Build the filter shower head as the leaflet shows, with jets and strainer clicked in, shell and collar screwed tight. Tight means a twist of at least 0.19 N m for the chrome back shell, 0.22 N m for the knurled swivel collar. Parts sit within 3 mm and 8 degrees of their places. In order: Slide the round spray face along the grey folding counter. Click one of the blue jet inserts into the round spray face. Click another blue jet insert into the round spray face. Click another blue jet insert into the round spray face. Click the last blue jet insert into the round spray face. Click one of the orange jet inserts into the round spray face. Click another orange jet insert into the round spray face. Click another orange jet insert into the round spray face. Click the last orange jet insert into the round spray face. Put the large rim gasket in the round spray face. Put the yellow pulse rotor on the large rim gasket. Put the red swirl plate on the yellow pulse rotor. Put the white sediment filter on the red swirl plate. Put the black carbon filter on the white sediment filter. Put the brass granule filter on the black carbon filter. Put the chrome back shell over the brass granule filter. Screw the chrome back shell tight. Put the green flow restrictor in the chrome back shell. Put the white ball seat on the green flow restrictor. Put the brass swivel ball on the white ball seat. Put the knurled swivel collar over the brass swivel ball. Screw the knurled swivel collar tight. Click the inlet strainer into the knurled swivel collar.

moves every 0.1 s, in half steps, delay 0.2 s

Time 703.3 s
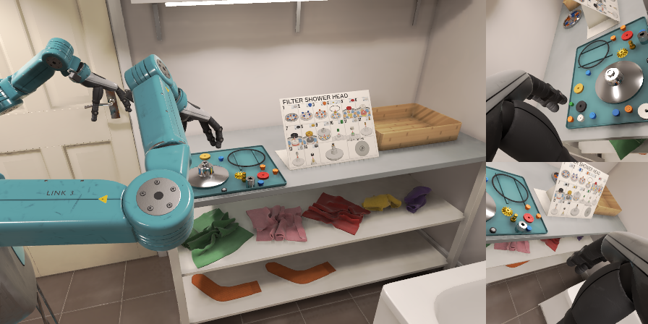C528 R467584427500600500569500572096t515488623i521606624m504606625e465569346 L389584501500600500431500428096t515512623i521394624m504394625e307568497

hold
R500504500 L500504500
R500516500e501528508 L500516500e507528501
R501530502e502550514 L501532502e514552502
R502546504e503564516 L503544503e517564503
R503552503e503566512 L503552501e512566503
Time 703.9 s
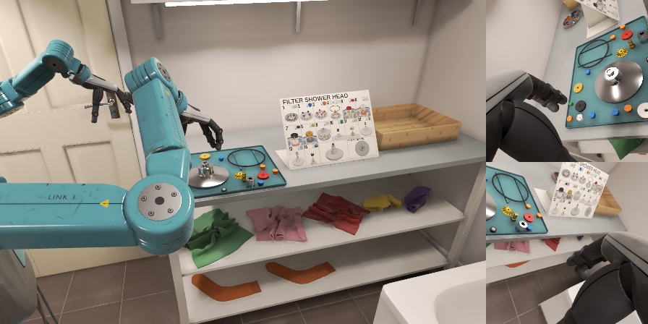C528 R466587427500600500569500572096t515488623i521606624m504606625e465571346 L389587501500600500431500428096t515512623i521394624m504394625e308570497

R500554500498500501500e504566509 L500554500e511566504
R500548500e505558511 L500548500498500501500e510558507
R500544500e507554510 L500544500e512552508
R500544500e507556510 L500546500e512556508
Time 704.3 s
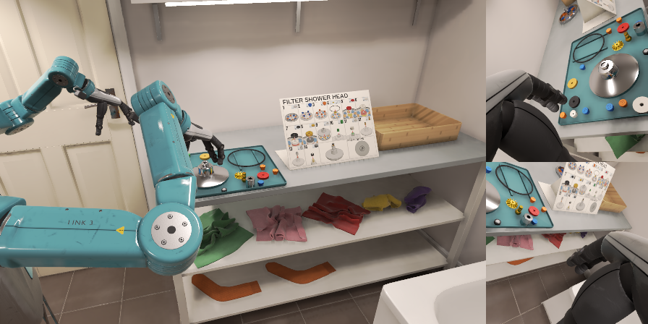C528 R467598428500600500569501572096t515488623i521606624m504606625e466585349 L389598502500600500431500428096t515512623i521394624m504394625e310584498

R500544500e507556510 L500544500e512556508
R500542500e507554510 L500542500e512552508
R500540500e508550512 L500538500e512550508
R500538500e508552512 L500540500e512552508
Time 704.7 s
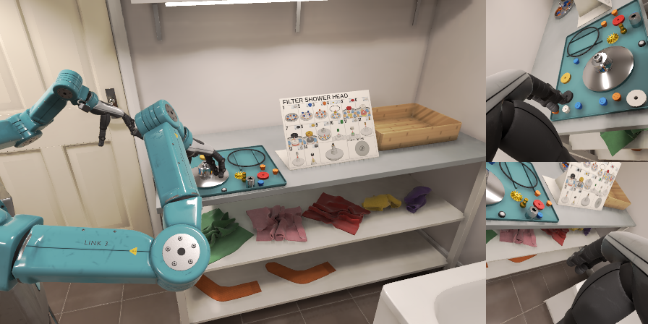C528 R467607428500600499569501572096t515488623i521606624m504606625e467597351 L389607502500600499431499428096t515512623i521394624m504394625e312596500

R500540500e508552512 L500540500e512552508
R500540500e508552512 L500540500e512552508
R499536498e508550514 L499534498e515550509
R499524498e509546520 L499524498502500499500e520546511
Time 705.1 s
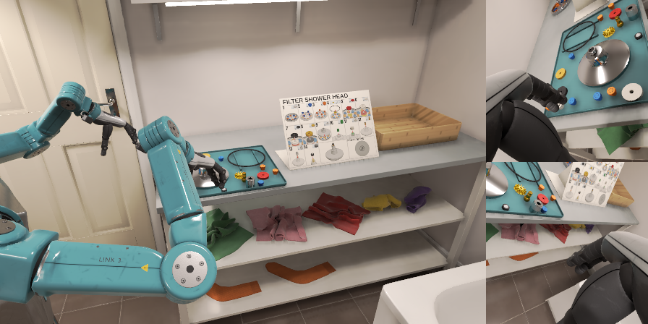C528 R467615428500600499569501572096t515488623i521606624m504606625e469608353 L389615501500600499431499428096t515512623i521394624m504394625e315608501

R497510499502500499500e506530517 L499510498e516530506
Le509510500
hold
hold
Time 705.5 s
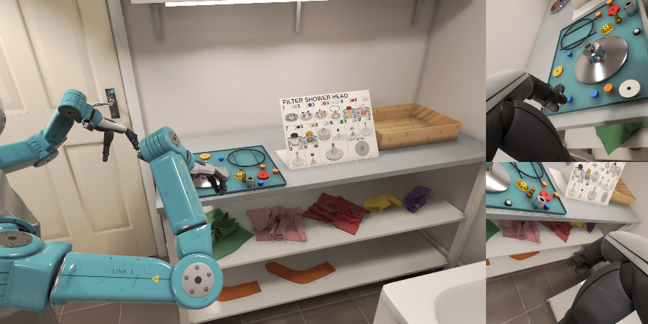C528 R467620427500600500569500572096t515488623i521606624m504606625e470617356 L389620501501600500431500428096t515512623i521394624m504394625e318617503

hold
hold
hold
hold
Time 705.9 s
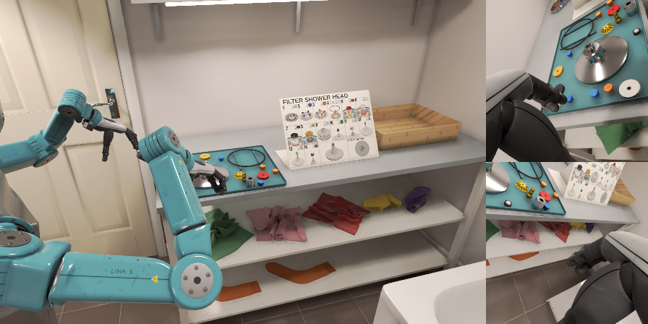C528 R467620427500600500569500572096t515488623i521606624m504606625e470617356 L389620501500600500431500428096t515512623i521394624m504394625e318617503

R500500500 Li501500500m501500500
Li502500500m502500500
Li502500500
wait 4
L485510524500502500500e460490505
L467524552500506500500e416478507
L448536578500510500500e386480501
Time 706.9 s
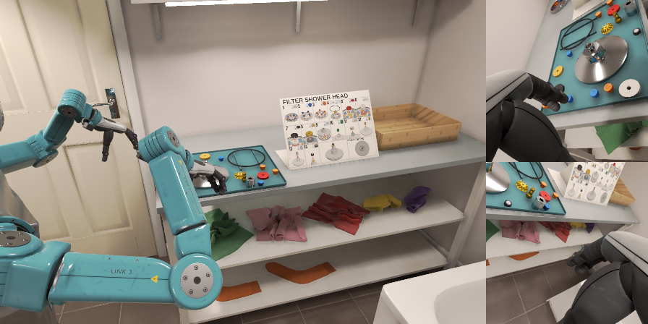C528 R466620427500600500569500572096t515488623i521606624m504606625e470617356 L389620501500600500431500428096t515512623i523394624m506394625e318617503

L436544597500512500500e385490488
L431546606500516500500e396502479
L428548609500520500500e414502475
L429550611500520500500
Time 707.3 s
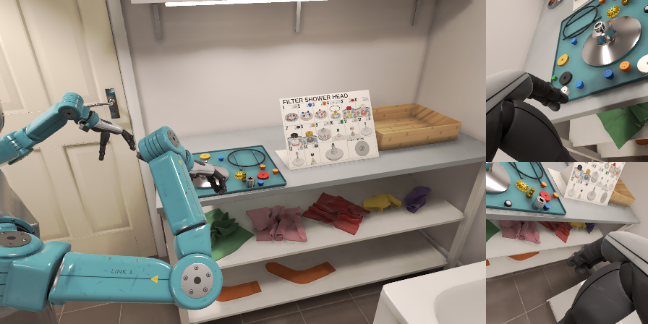C528 R466620427500600500569500572096t515488623i521606624m504606625e470617356 L379627516500600500426500433096t515512623i523394624m506394625e297614503

L429550611502520499500
L428550609502520499500
L428548609502518499500
L430548608501516502500
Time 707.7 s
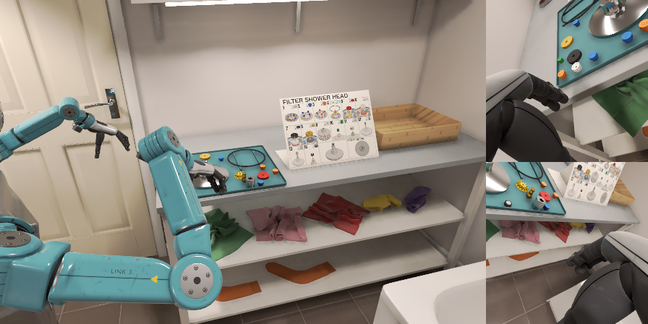C528 R466620427500600500569500572096t515488623i521606624m504606625e470617356 L362638542500600500416500446096t515512623i523394624m506394625e283613498

L436546601501514502500
L448538580503512501500
L464526556503508501500
L483512530
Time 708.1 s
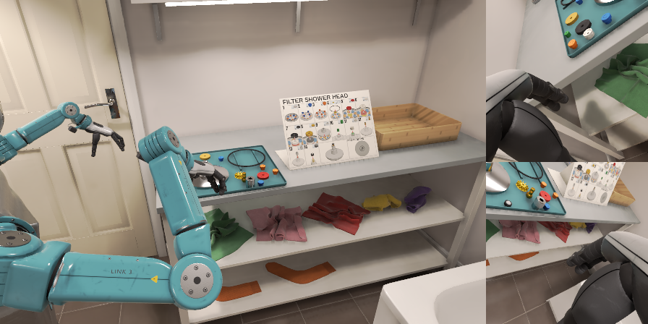C528 R467620427500600500569500572096t515488623i521606624m504606625e470617356 L348648564500600499410500456096t515512623i523394624m506394625e285615499

L493504510
L500502500
hold
hold
